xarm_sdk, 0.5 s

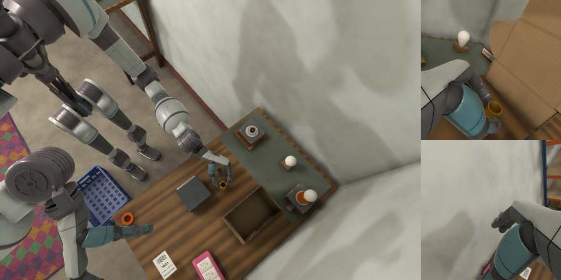R 661 -308 539, 76 19 -62, 7 -97 -21, 119, tips 21 -14 152, 30 130 154, 6 130 155. L 734 28 46, 54 -62 -57, -76 -65 1, 12, tips 21 -34 153, 23 -79 155, 9 -54 84. Base. Camera 779 -163 1083, -18 31 -93, 87 50 0
right.set_servo_cartesian([661.5, -307.6, 538.6, -161.2, -49.4, -10.1])
right.set_gripper_position(850)
right.move_thumb(21.3, -13.6, 151.9)
right.move_index(29.9, 129.6, 153.6)
right.move_middle(5.8, 130.2, 154.5)
left.set_servo_cartesian([733.6, 27.8, 46.3, 179.5, -55.1, -48.7])
left.set_gripper_position(87)
left.move_thumb(21.1, -34.2, 153.2)
left.move_index(23.2, -79.2, 154.8)
left.move_middle(9.0, -54.2, 84.0)
base.move(0.0, 0.0, 0.0)

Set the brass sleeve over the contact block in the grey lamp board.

right.set_servo_cartesian([661.3, -307.5, 538.9, -161.2, -49.5, -10.1])
right.move_thumb(21.2, -13.5, 151.9)
left.set_servo_cartesian([733.3, 36.9, 56.0, 179.5, -55.2, -47.7])
left.set_gripper_position(0)
left.move_thumb(22.3, -43.7, 151.2)
left.move_index(24.4, -70.6, 152.8)
left.move_middle(9.0, -54.2, 79.2)
base.move(0.1, 0.0, 0.0)
